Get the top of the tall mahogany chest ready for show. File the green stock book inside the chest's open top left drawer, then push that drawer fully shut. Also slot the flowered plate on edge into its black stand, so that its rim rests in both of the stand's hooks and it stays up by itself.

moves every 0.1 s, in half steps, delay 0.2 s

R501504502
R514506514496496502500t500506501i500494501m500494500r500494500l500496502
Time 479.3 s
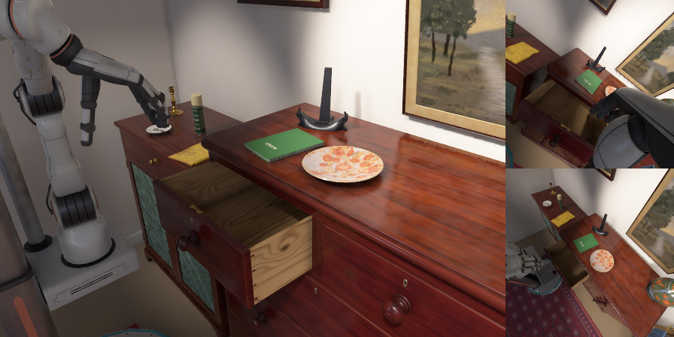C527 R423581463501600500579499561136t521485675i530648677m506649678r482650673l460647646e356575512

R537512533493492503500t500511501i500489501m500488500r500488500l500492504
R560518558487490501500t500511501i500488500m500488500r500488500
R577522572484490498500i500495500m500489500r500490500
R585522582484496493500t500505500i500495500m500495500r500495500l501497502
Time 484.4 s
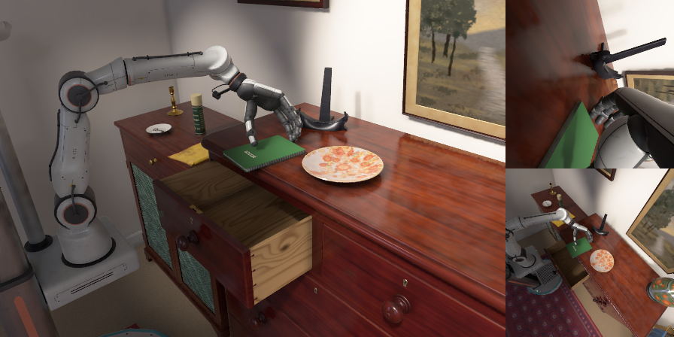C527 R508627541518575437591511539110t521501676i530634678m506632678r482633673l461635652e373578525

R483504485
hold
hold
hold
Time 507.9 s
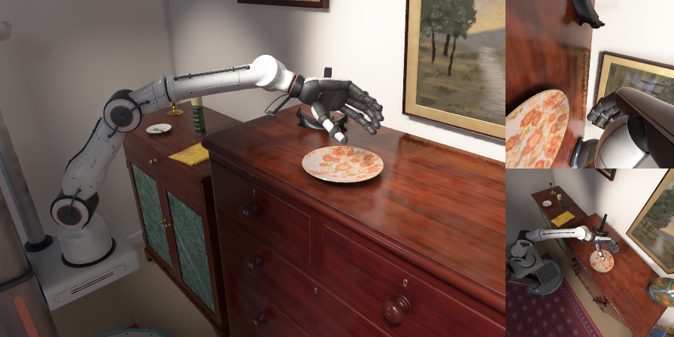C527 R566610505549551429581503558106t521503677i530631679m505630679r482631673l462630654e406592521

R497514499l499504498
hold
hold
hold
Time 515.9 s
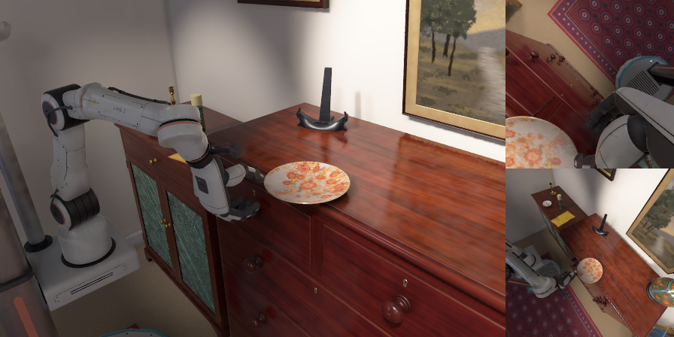C527 R495629466564541566471591471048t521531676i530601678m505602678r482602672l461605655e377580499

hold
hold
R512504513503500497500t500504500i500496500m500495500r500496500l500495500
R525508524506500493500t500510500i500491500m500490500r500490500l500490500
R529510529506500493500t500503500i500499500m500499500r500495500l500495500
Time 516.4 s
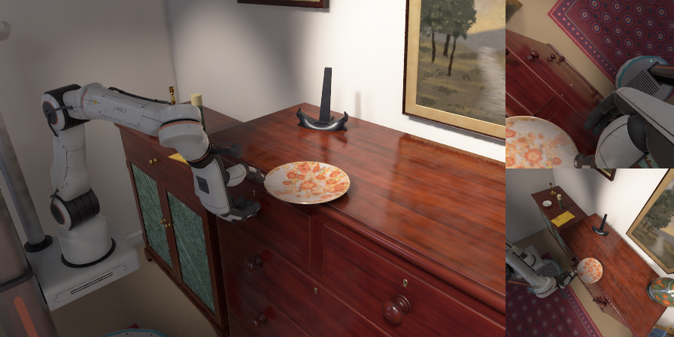C527 R495629466564541566471591471048t521531676i530601678m505602678r482602672l461605655e377580499

R527508528506500493500t501511498i500496499m500498499r500495500l500496500
R527508528508502493500t500501500i500497500m500496500l500497500
R528508527508502493500t500502501i500497501m500496501r500497500l500497500
R525506524506500493500t499500502i500498501m500497501
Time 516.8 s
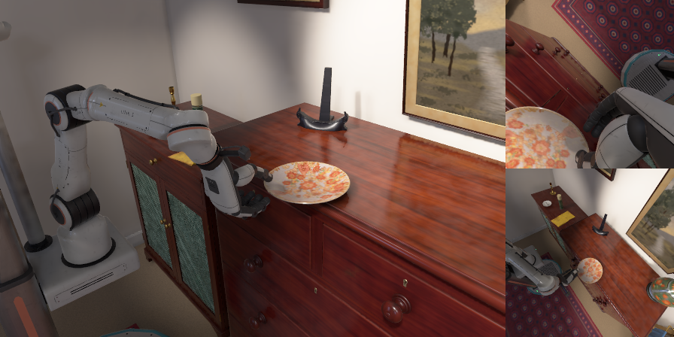C527 R501630471565535567476594475036t522539676i530596677m505597678r482595672l461598655e379581499

R518506518505500496500t500506499i500497499m500499499
R509504511t501517496i500491498m500494498
Rt500499500i500499500m500499500
Ri500502501
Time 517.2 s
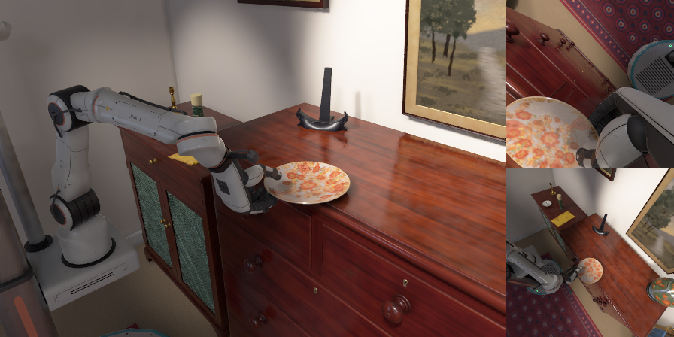C527 R507631476567528569480596480028t521542677i530591678m505592678r482592672l461595655e381581499

Rt499495502i500501501m500499501r500498500l500497500
Rt500503500i500496500m500495500r500496500l500494500
Rt500505500r500496500
Rt500504500i500495500m500495500r500496500l500494500
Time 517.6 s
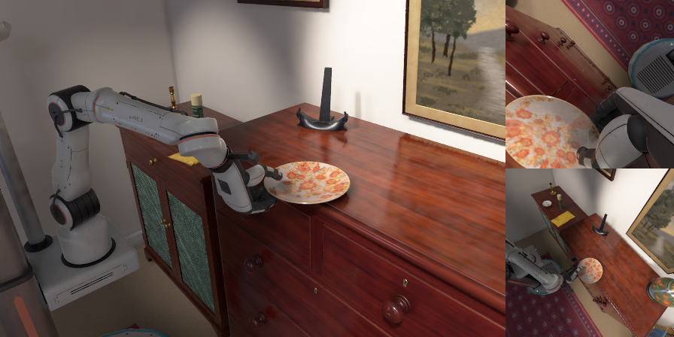C527 R508631477567528569480596480025t521543677i530590678m505590678r482592672l461594655e381581499

R498502501499500498500t500504500i500496500m500495500r500496500l500494500
Rt500504500i500496500m500495500r500496500l500494500
Rt500504500i500495500m500495500r500496500l500494500
Rt500504500i500496500m500495500r500496500l500494500
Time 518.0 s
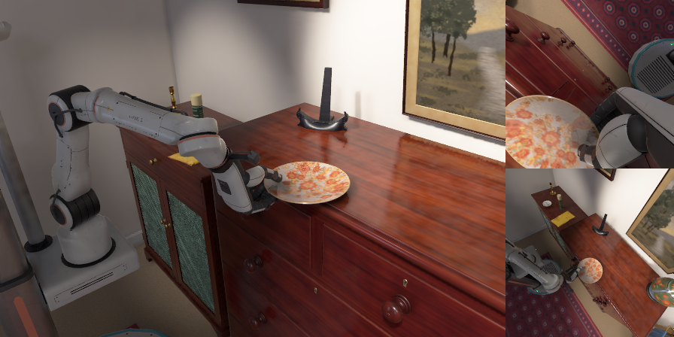C527 R508631477567528569481596480012t522549677i530583678m505583678r482586672l461586655e381581499

Rt500504500i500495500m500495500r500496500l500495500
Rt499500500i500499500m500498500r500495500l500496500
Rt500508497i500495498m500499499r500492500
Rt502518493i499490496m501497498
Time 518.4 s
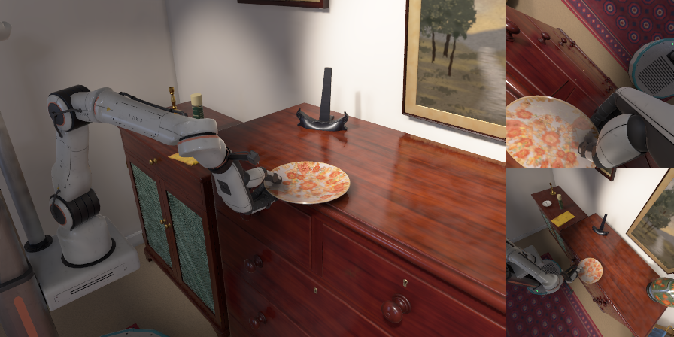C527 R508631476567528569481596480003t522553677i530579678m505577678r482581672l461578655e380581499

Rt503525490i499486494m501495497
Rt502522491
Rt502522492i499485494m500496498r500499500l500499500
hold
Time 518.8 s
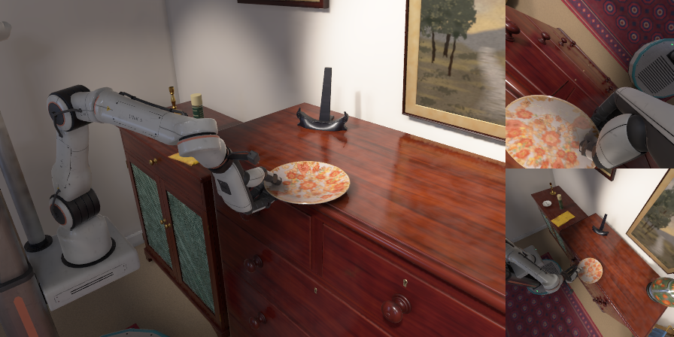C527 R508631477567528569481596480000t522557675i529579678m506574676r482573672l461576655e380581499

hold
R497474510499506498500t502521492
R499446518501512497500
R500426537504520500500
R501424551508524503500t501520492i500482494
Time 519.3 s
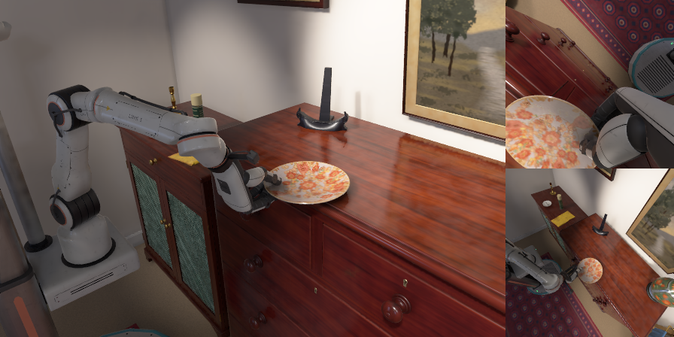C527 R508628477570527566480596481000t522558675i529580678m506574676r482573672l461575655e378580501

R504434557513528506500
R505448554516528507500
R506460552518526508500t497520492m500498499
R506466547520526507500i498483493
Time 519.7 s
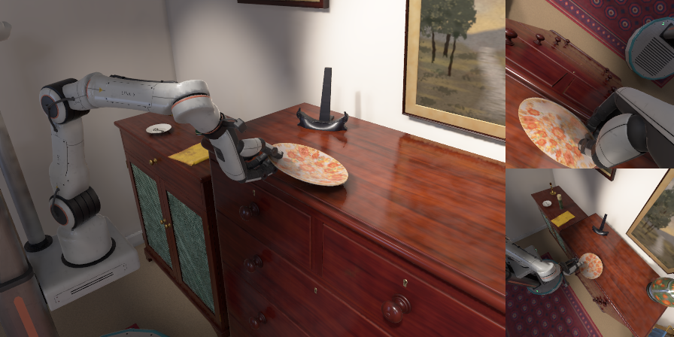C527 R509614486579526555475596491000t525557676i530580679m506573676r482572672l461575655e373578507

R505470543520526507500
R504474542520526507500
R506474541520524507500t496520492i499481493
R507476538522524506500
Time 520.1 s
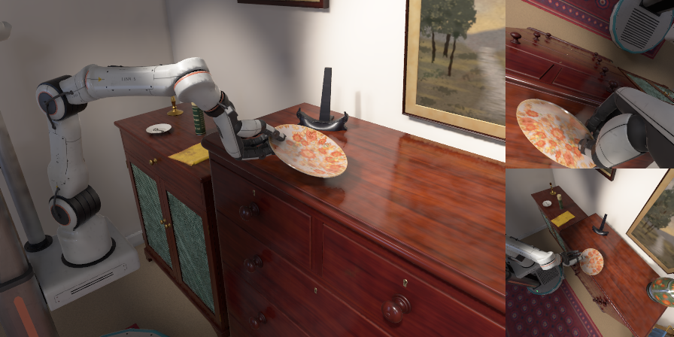C527 R511606496588525541468594512000t525557676i529581679m506573676r482572672l461575655e370577510

R507480538523524508500
R507480538523522508500
R508480536524522505500
R508480536526522505500
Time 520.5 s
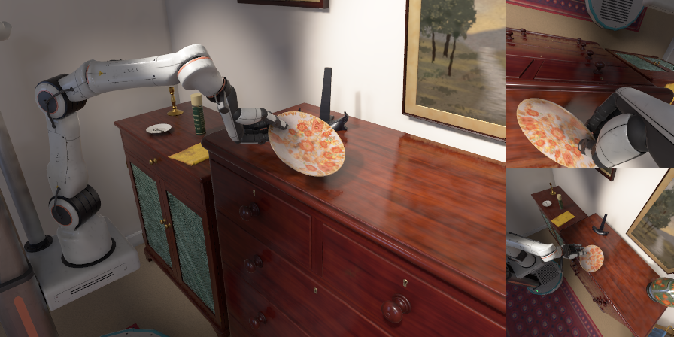C527 R513601504593526527466587534000t524557676i529581679m506573676r482572672l461575655e369576512

R508482536526520505500
R508482536525520503500t495520492
R509482533526520505500
R507482534528518504500
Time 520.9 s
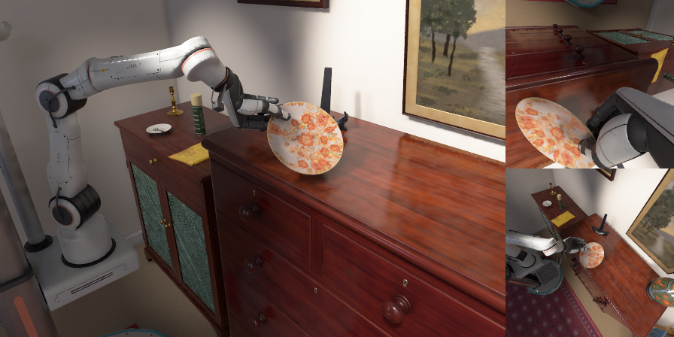C527 R516597511595528516468576556000t524557676i529580679m506573676r482572672l461575655e369576513

R509482533529516501500
R510484535529516501500
R512484534529514501500
R511484532530514501500
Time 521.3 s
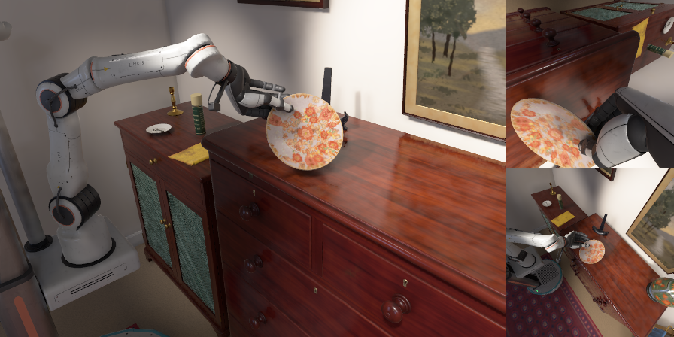C527 R518593518595529507475561576000t523557676i529580678m506573676r482572672l461575655e369576514

R510484530532512500500
R509482533533512497500
R510484535533510495500
R512484536532510494500t495519492
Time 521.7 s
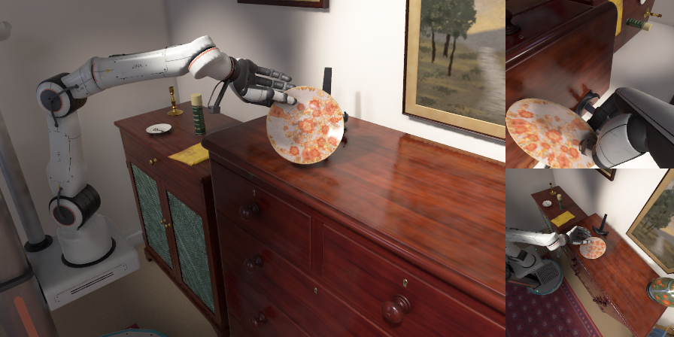C527 R521590525595531504484540590000t523557676i529579678m506574676r482572672l461575655e368576514

R512486534531510492500
R512486536531510492500
R513486538530510490500
R513484538532510487500
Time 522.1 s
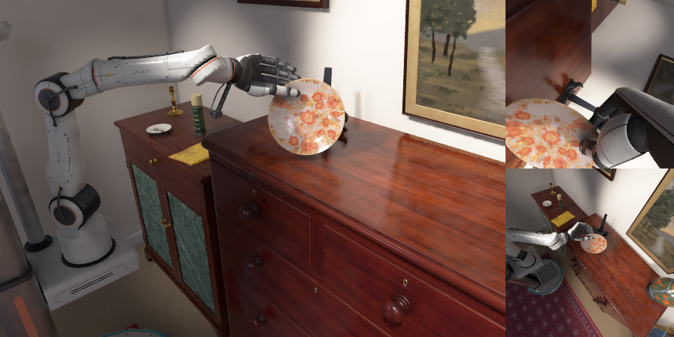C527 R525586533596527503493516598000t522557676i529579678m506574677r482572672l461575655e366576515

R515484542530512484500
R515482543527514482500m501494497
R518482549524518484500
R519480553519522484500i500485494r501497499
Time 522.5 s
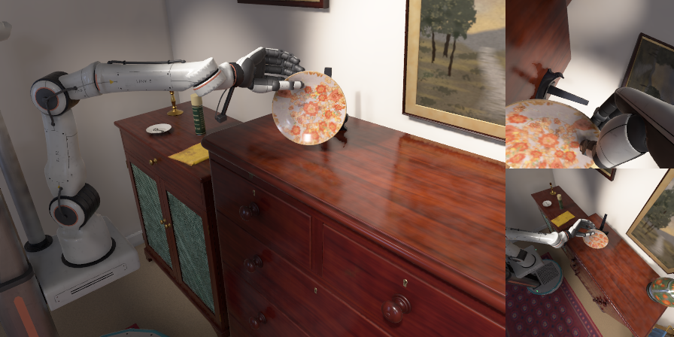C527 R529582541598519500502491600000t521557675i529578678m506575677r482573672l461575655e364576516

R519480553514522486500
R519478553509522490500
R518478549502522495500
R517478547497520499500
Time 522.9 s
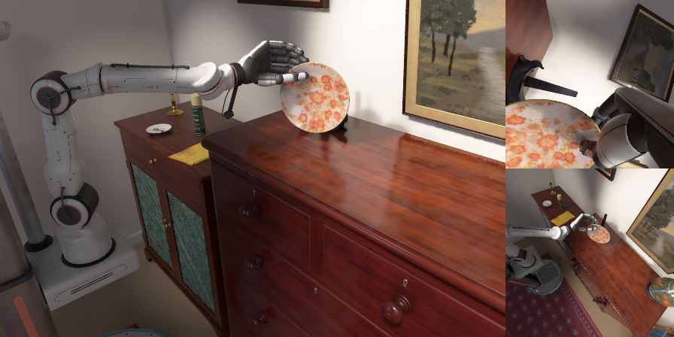C527 R534578551598511486516475595000t522557676i531577678m506575677r483572673l461575655e363575518

R517478547495514504500
R517476547492510507500
R514476535491508506500
R511480526493502503500
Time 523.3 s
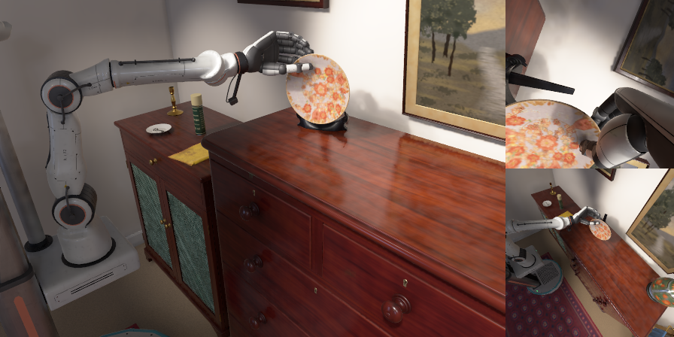C527 R538574561595514472531474592000t522557676i531577678m506575677r483572673l461575655e368576521

R507484523493498503500
R505488524494496507500
R508488525494494507500
R514486535492490507500
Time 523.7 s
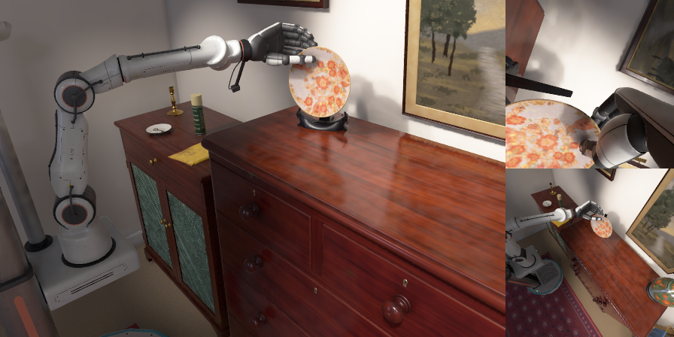C527 R542571567593517466537481591000t522557676i531577678m506575677r483572673l461575655e374578524

R519484546490486508500t497519493i498486494r500497498
R523492557489482509500
R526502565488478507500
R523516556491480506500
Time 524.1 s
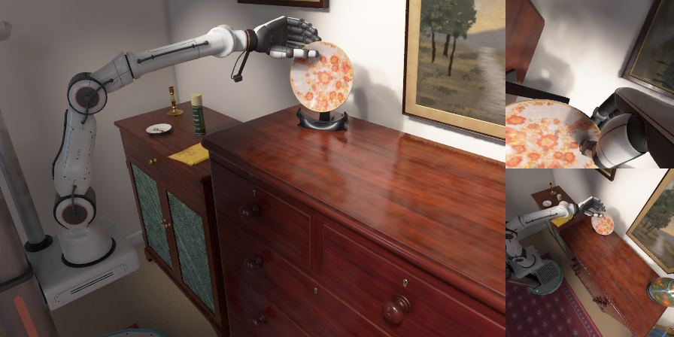C527 R545568575593523472532488594000t522557676i531577678m506575677r483572672l461575655e382580527

R515522537494486502500
R507514517
R501502502499498498500
Rm500494497r500499500
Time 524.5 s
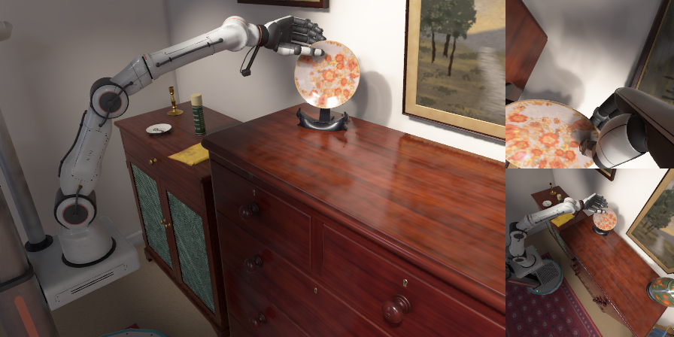C527 R550572588595527483519496598000t522557676i530577678m506575677r483571671l461575655e393586532

hold
hold
hold
R496500495
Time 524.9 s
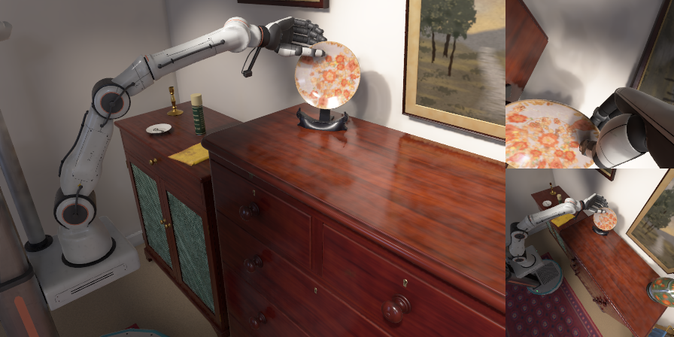C527 R551572589595526484518496598000t522557676i530577678m506575677r482571672l461575655e394586532

R495500493
hold
hold
hold
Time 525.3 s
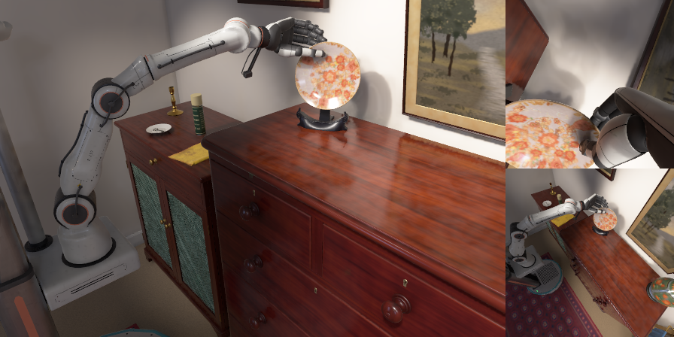C527 R551572588595526483518496598000t522557676i530577678m506575677r482571672l461575655e393586532

R496500500
R497502503
R497502508
R497504510500502500500
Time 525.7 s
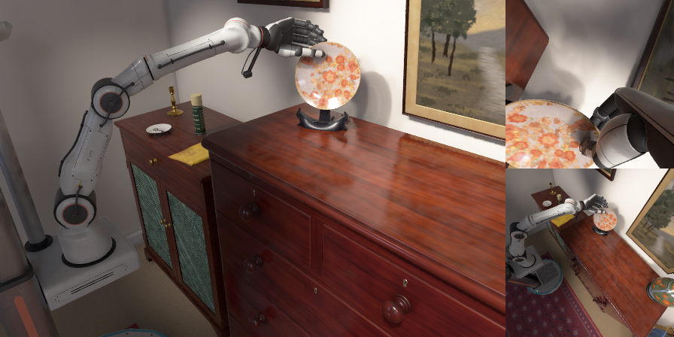C527 R551572588595526484518496598000t522557676i530577678m506575677r482571672l461575655e393586532

R495504509
R495504509501502497500
R495504509
R497504510
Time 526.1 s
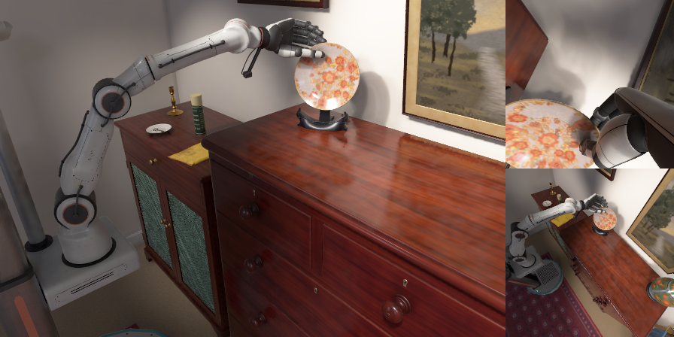C527 R551573591595527483519496598000t522557676i530577678m506575677r482571672l461575655e394586533

R497506510499502498500
R497506508
R497504508
R496504506500500500500
